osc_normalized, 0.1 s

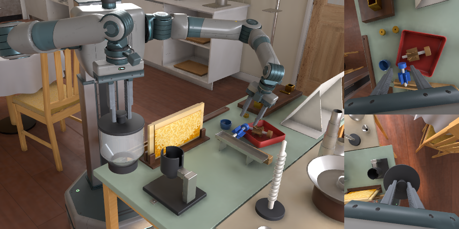R 693 -188 374, 0 0 -100, 0 -100 0, 35. L 473 503 97, -28 -11 -95, 89 34 -30, 62. Base. Camera 1532 -477 849, -77 42 -47, 46 89 3

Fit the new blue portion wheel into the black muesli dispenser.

[0.000, 0.000, 0.000, 0.000, 0.000, 0.000, 0.61, -0.007, 0.000, -0.028, 0.000, 0.000, 0.000, 0.11, 0.000, 0.000, 0.000]
